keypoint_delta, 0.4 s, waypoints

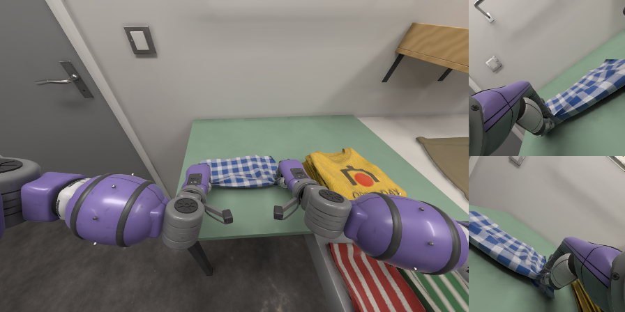R 147 415 312, -3 90 43, -6 -43 90, 0, tips 14 38 125, 21 49 125, 2 47 125, -13 47 122. L -89 417 297, -3 90 43, 5 43 -90, 0, tips 15 -36 125, 21 -49 125, 8 -49 125, -13 -47 122. Base. Head 0 45. Camera 1249, 0 71 71, 100 0 0

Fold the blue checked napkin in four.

R500501495502512473498487525t500485500i500522500m502523501r500524500 L500501494502512474499487525t500514500i500479501m497483500r500478500 B500500500
